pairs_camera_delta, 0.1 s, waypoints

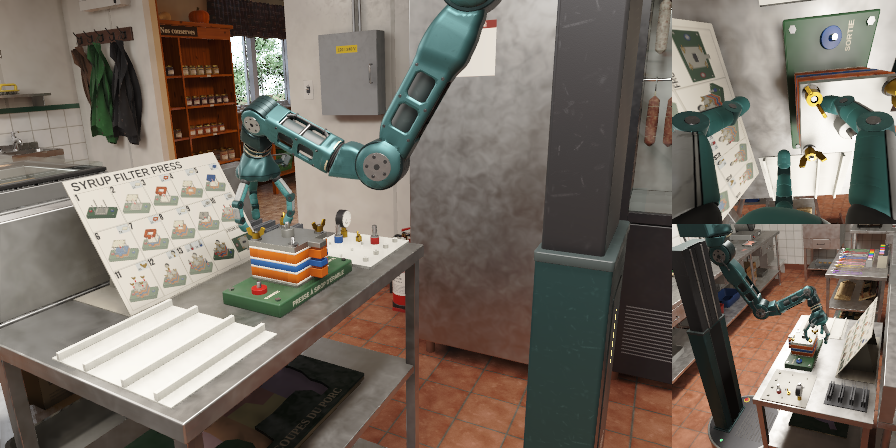R -166 -11 1167, 5 96 27, 39 23 -89, 92, tips 0 -54 153, 48 28 153, -46 27 152. Base. Camera 435, -4 -96 -27

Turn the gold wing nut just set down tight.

position x=-20 y=+1 z=+0 rotation rx=+0.4 ry=+0.1 rz=-0.6 grip=-2 thumb thumb_x=+0 thumb_y=+1 thumb_z=+0 index index_x=-4 index_y=-2 index_z=+0 middle middle_x=+1 middle_y=+0 middle_z=+0 | base forward=+0 left=+0 turn_left=+0.0
